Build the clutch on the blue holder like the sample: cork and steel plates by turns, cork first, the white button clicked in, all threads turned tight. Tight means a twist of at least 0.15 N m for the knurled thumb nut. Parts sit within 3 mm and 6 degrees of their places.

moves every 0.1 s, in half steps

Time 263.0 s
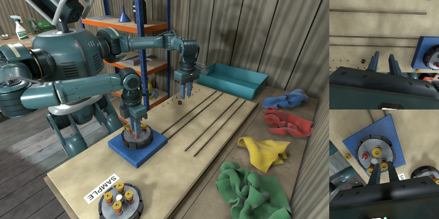C534 R471613380500600500562500422021e401559352 L521603429500600500421500439028e506559502

R500498500500500500510
R500498500500500500507
hold
hold
R499494502500498500500
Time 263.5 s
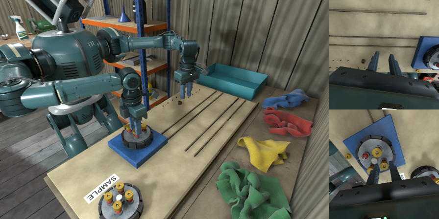C534 R471613380500600500562500422028e401559352 L521603429500600500421500439028e507559502

R496462510500496500500
R490432520500488500506
R476448546500458500500
R465486568500426500500
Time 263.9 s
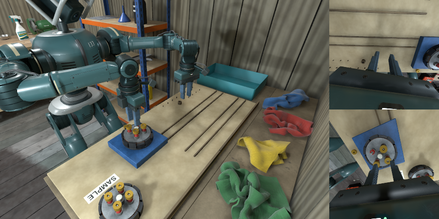C534 R468603385500600500572500430034e401554352 L521603429500600500421500439028e506559502

R461516572500408500500
R466526563500406500500
R469528558502406501500
R472528558502406501500
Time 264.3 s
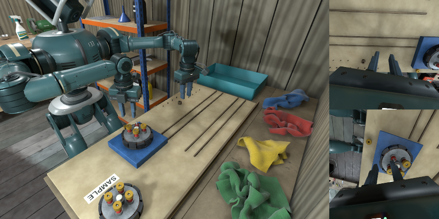C534 R461608399500600500599500489034e402557353 L521603429500600500421500439028e506559502

R472528558502406501500
R470534557500406500500
R471548555500406500500
R474566550502412501500
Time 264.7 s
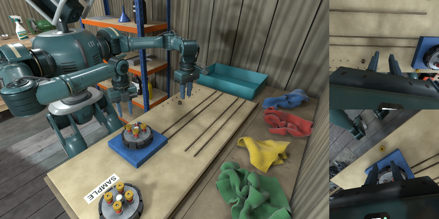C534 R455615410500600500584500554034e405561355 L521603429500600500421500439028e506559502

R484578534502436501500
R491578515501466498500
R497550505501488498500
R499518502
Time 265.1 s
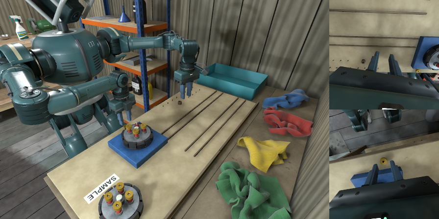C534 R452629415500600500564500577034e406569356 L521603429500600500421500439028e506559502

hold
R500500500
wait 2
R501500498
R501502498
hold
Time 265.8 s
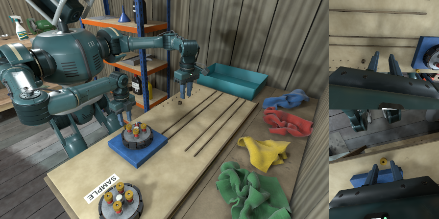C534 R452630415500600500564499577034e406569356 L521603429500600500421500439028e506559502

hold
hold
R498512499500480500500
R497526498500464500500
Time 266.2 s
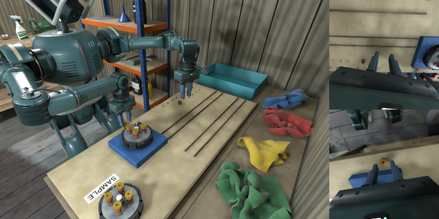C534 R452632415500600500557500582034e406570356 L521603429500600500421500439028e506559502

R498532499500470500500
R498528499
R500518500
R500510500500500500466
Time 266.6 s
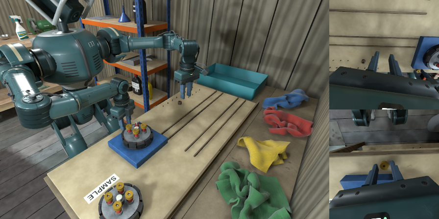C534 R452636415500600500549500587034e406572356 L521603429500600500421500439028e506559502

hold
hold
hold
R500500500
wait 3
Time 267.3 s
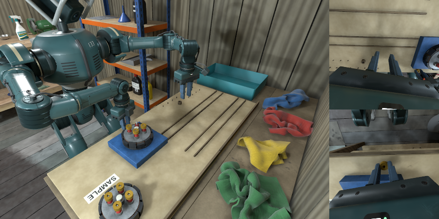C534 R452637415500600500549500587021e406572356 L521603429500600500421500439028e506559502

R501462498
R505428496500494500500
R507426493500466500500
R508448491500434500500
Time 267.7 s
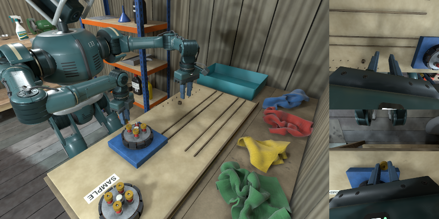C534 R453628414500600501546499589021e406567356 L521603429500600500421500439028e506559502

R509464489500416500500
R510468487500412500500
R510474487499412502500
R511478486500412500500
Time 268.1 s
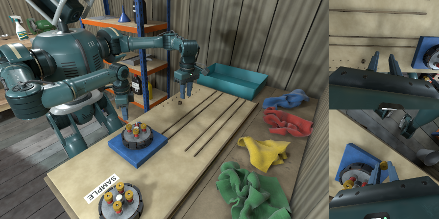C534 R454620412500600500489500599021e405563355 L521603429500600500421500439028e506559502

R512480488500414500500
R510482487500414500500
R510482487500412500500
R511484486500412500500
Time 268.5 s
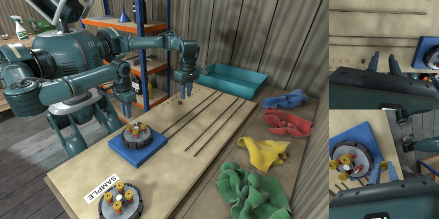C534 R457615409500600500428500569021e405561355 L521603429500600500421500439028e506559502

R513484487500412500500
R513486487500412500500
R513486487502412501500
R511486486502412501500
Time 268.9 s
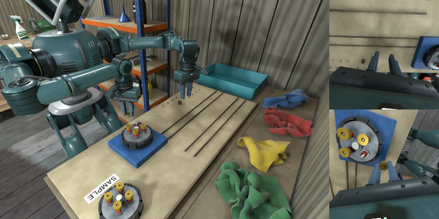C534 R460612406500600500401500513021e405560355 L521603429500600500421500439028e506559502

R511484486500412500500
R513484487500414500500
R513484487500412500500
R513486487500412500500
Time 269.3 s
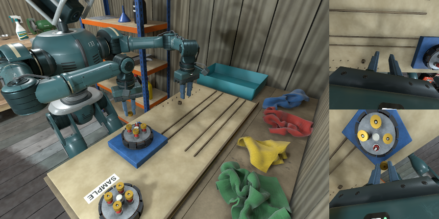C534 R462609404500600500412500453021e405559355 L521603429500600500421500439028e506559502

R511486486501412498500
R514484485500412500500
R515482483500412500500
R515484483500412500500
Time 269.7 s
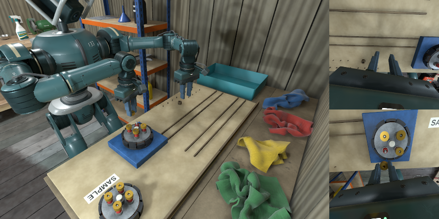C534 R465606400500600500456500410021e405558355 L521603429500600500421500439028e506559502

R518486478502412501500
R521494478502416501500
R520516479500434500500
R514536485500456500500
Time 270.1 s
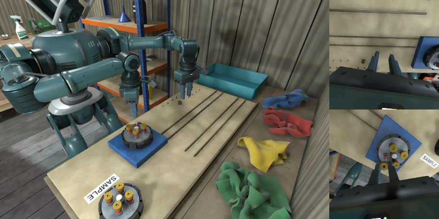C534 R469605396500600501511501401021e406559356 L521603429500600500421500439028e506559502

R508530491500476500500
R502514497
hold
hold
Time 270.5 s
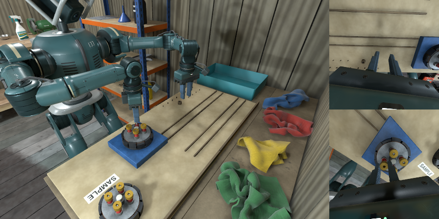C534 R470609395500600500522500402021e406561356 L521603429500600500421500439028e506559502

R499502502
R497506501
R497512501
R498514499
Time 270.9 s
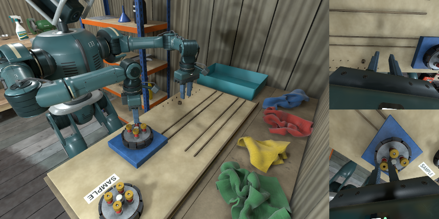C534 R469611395500600500521500402021e406561356 L521603429500600500421500439028e506559502

R500516500
R500514500
hold
hold
hold
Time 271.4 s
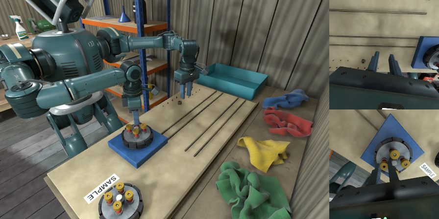C534 R469612395500600500521500402021e406563356 L521603429500600500421500439028e506559502

R500506500498548499500
R500506500498596499500
R500506500500622500500
R500506500500624500500
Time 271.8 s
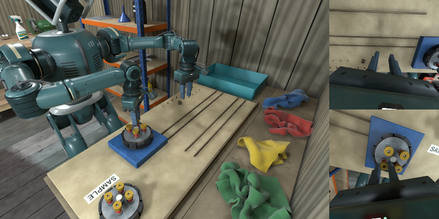C534 R469613395500600500479500402021e406563356 L521603429500600500421500439028e506559502

R500506500500624500500
R500506500500624500500
R500506500499624502500e503498499
R500506500499624502500
